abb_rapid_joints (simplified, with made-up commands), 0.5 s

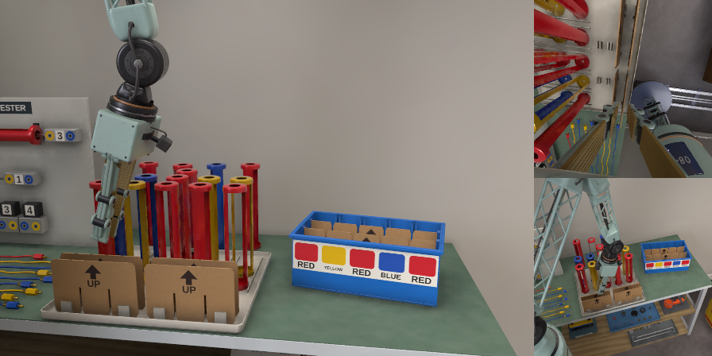R joints -1 35 135 23 27 13, 483 66 997, -25 17 -95, -56 -83 0, 23. Torso joints 239. Base. Camera 374 -948 1311, 41 89 -22, 91 -42 -1
MoveAbsJ [-1.0,35.0,134.7,22.8,26.5,13.3], v10, fine, tool0;
g_MoveTo 23.0;
Set_torso [239.5];
Set_base [0.0,0.0,0.0];

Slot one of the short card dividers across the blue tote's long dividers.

MoveAbsJ [-2.0,36.3,137.1,27.1,25.0,9.2], v80, fine, tool0;
Set_base [0.0,0.1,0.0];
